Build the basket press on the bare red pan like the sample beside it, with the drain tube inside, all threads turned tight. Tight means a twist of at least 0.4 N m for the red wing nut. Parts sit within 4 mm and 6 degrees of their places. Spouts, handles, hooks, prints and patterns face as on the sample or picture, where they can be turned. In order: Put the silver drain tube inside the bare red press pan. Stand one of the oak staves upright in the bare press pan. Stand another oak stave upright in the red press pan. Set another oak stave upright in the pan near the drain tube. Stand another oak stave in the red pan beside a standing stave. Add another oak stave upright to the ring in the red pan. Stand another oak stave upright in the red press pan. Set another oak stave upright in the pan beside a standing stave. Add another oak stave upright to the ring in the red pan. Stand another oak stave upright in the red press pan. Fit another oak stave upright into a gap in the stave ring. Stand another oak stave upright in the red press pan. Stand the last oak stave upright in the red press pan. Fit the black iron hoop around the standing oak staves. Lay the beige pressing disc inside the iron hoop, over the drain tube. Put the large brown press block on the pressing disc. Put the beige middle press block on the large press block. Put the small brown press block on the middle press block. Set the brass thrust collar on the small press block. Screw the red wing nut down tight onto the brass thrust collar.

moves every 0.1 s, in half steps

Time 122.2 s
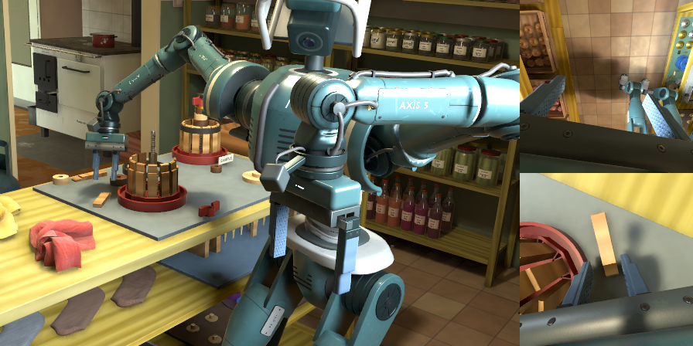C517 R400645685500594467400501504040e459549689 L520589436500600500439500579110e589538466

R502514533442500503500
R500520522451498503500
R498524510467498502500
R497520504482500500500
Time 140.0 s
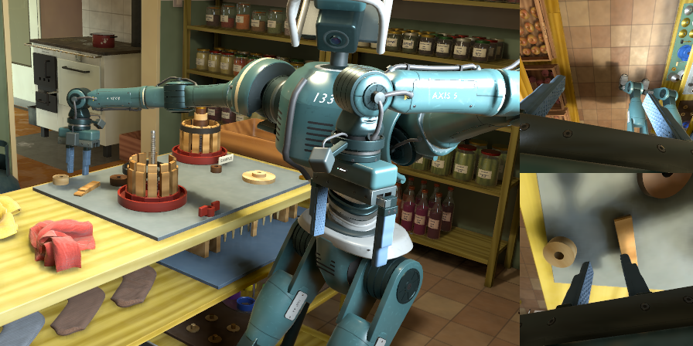C517 R376647703499600491595498470040e449585692 L535589456500600499439500579110e604537486

R466484457545500486500
R472484454554500486500
R487490461558498485500
R506498471560498483500
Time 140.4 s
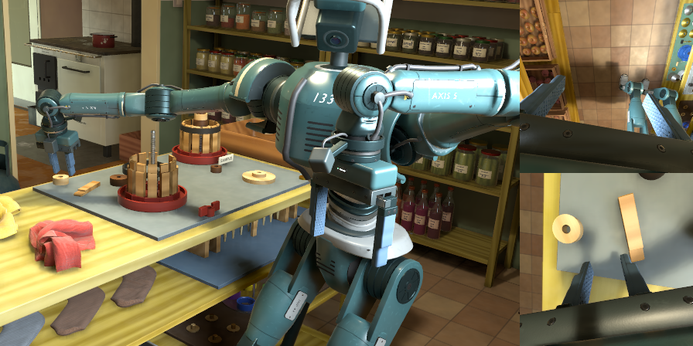C517 R370644693511595529595498470040e439587676 L535589456500600499439501579110e604537486

R524508480560500483500
R540516485558500483500
R545524488550500485500
R543528490537500489500e502516490
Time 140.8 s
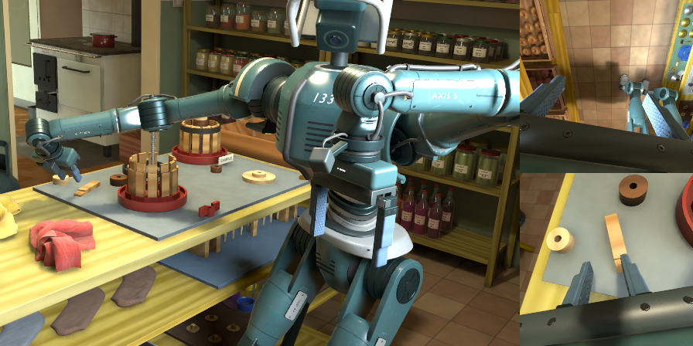C517 R378647689522572566595499469040e438593669 L535589456500600499439500579110e604537486

R527524495520500492500e500504492
R512516500507500495500e499502494
hold
R502502502500500500500
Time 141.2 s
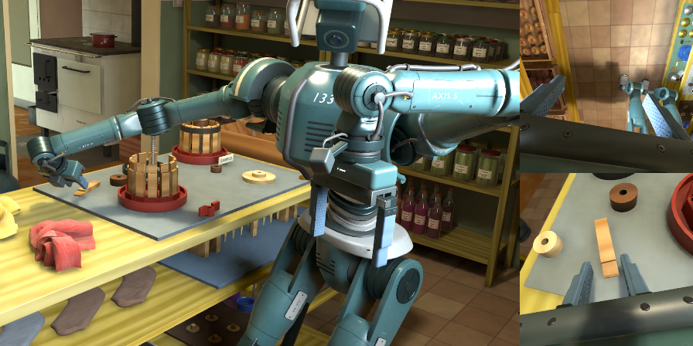C517 R381651689524564573595499469040e437594668 L535589456500600499439500579110e604537486

hold
R500500500
hold
hold
R500510500
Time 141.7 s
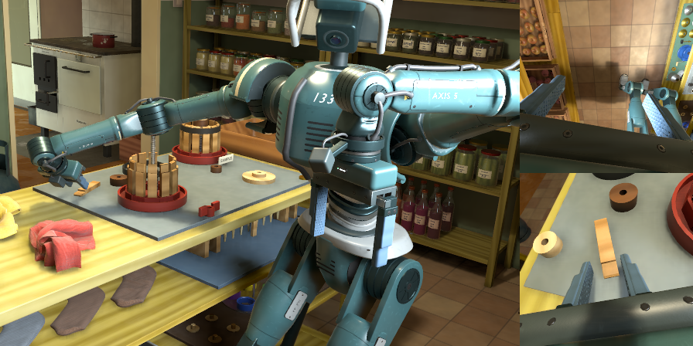C517 R381651689524564573595499469040e438594668 L535589456500600499439500579110e604537486

R502520498500498502500
R502524498
R502520500500498500500
R500512500
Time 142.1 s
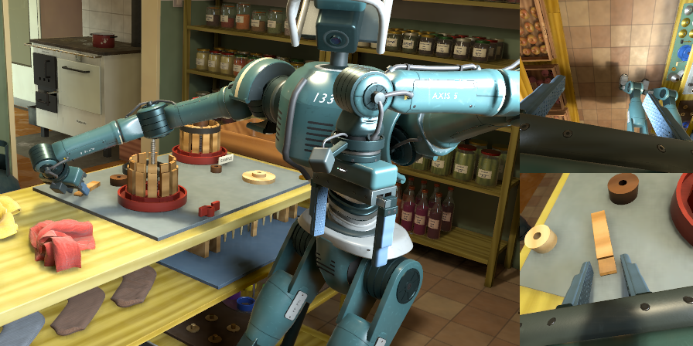C517 R382655689523564573596499471040e438596667 L535589456500600499439500579110e604537486

hold
hold
R500500500500500500460
hold
hold
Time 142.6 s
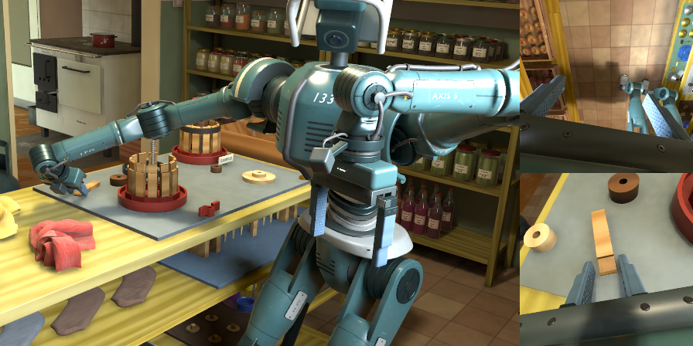C517 R382656689523564573596499471030e438596667 L535589456500600499439500579110e604537486

hold
hold
hold
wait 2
R500492500
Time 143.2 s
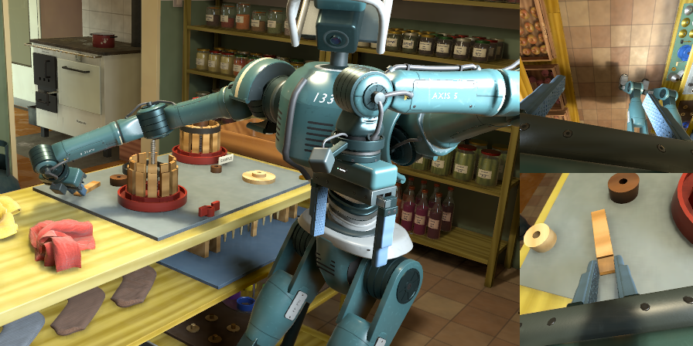C517 R382656689523564573596499471023e438596667 L535589456500600499439500579110e604537486

R499478506496500501500
R492456519489500506500
R492434533480500510500
R500418541469500512500
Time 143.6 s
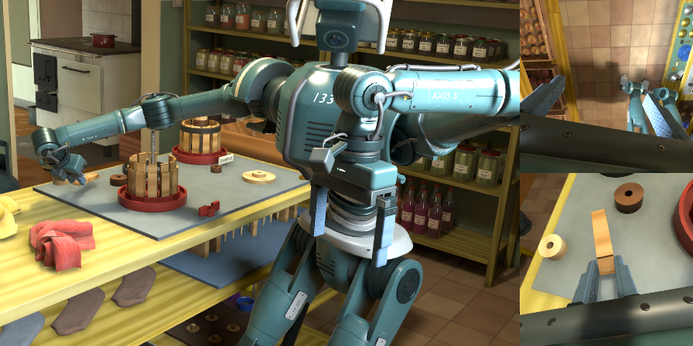C517 R380646693519571567596501471023e440590676 L535589456500600500439500579110e604537486

R514410545461502513500
R534412543457502514500
R554420537456500516500
R571428532456500516500
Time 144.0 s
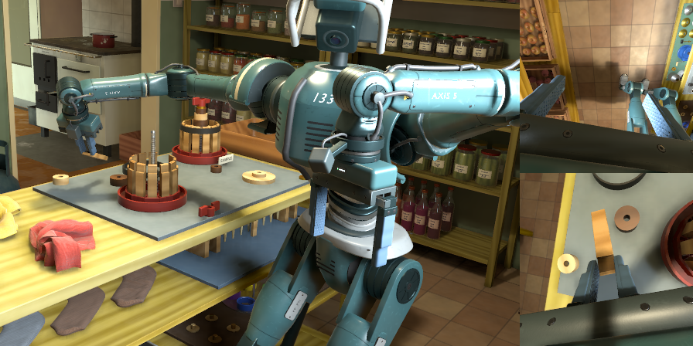C517 R387627702509590542595504470023e454572700 L535589456500600500439500579110e604537486

R584438529454502516500e615390578
R597450527453504513500e634412565
R603460528453504513500
R605474527450502515500
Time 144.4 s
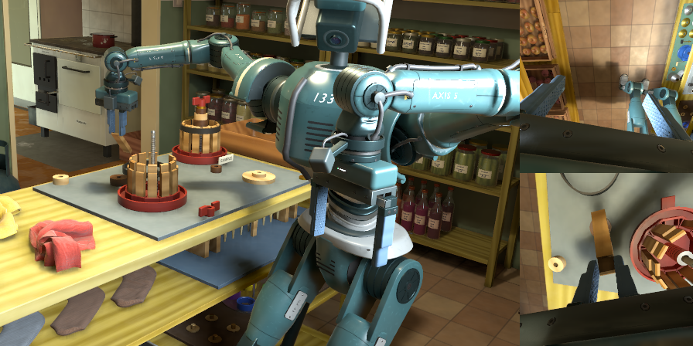C517 R408615708498600509594505468023e483552714 L535589456500600499439500579110e604537486

R604486522448502514500e641498530
R599498513448502514500e628530521
R593510504446502514500
R580522485442502515500
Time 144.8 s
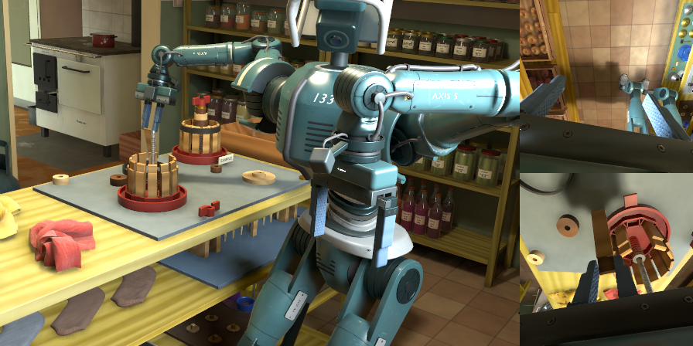C517 R430614710485594470593504465023e513556718 L535589456500600500439500579110e604538486

R567532468444502516500
R545536460455500512500
R524534460466500508500e529558498
R509524473481500502500e515538497
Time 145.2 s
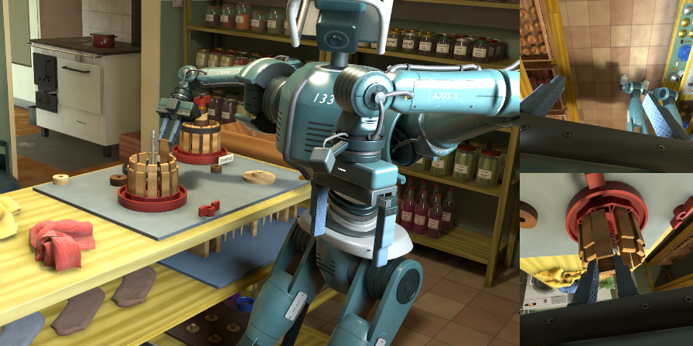C517 R441621702476576439593500463023e526570717 L535589456500600499439500579110e604538487

R502514488494500501500
hold
R500502500
hold
hold
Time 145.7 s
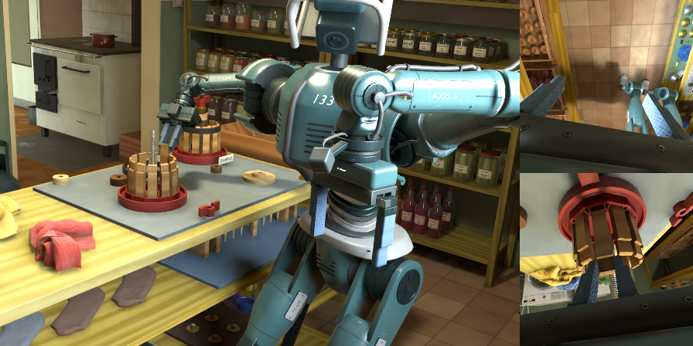C517 R441623701475574437593500463023e527572717 L535589456500600499439500579110e604538487

R500504502
R499508504502500500500
R500514502
R500520500
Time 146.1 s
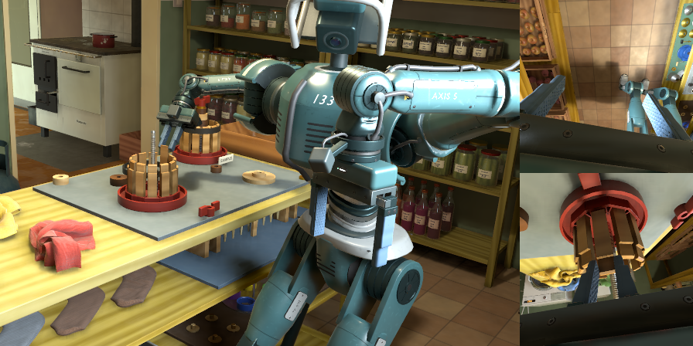C517 R441625701475574438593500463023e526573717 L535589456500600499439500579110e604538487

R500524500
R500524502
R500518502
R500512502
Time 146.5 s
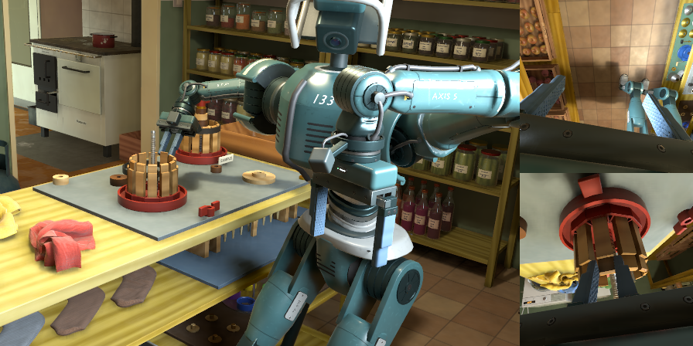C517 R441629701475574437593500463023e526574718 L535589456500600500439500579110e604538487

hold
hold
hold
R502504502502500500510
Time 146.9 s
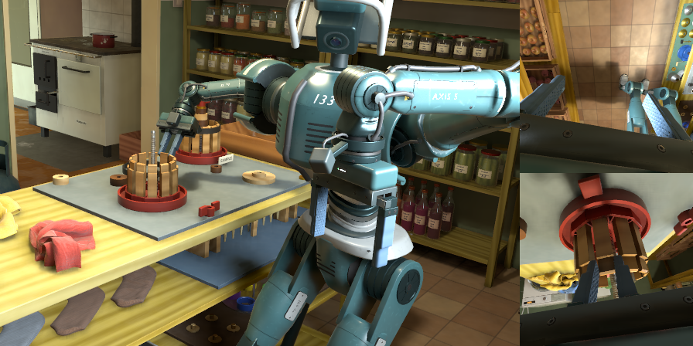C517 R441630701475574437593500463023e526575718 L535589456500600500439500579110e604538487

R502504502502500500506
R500502500
hold
R502496502
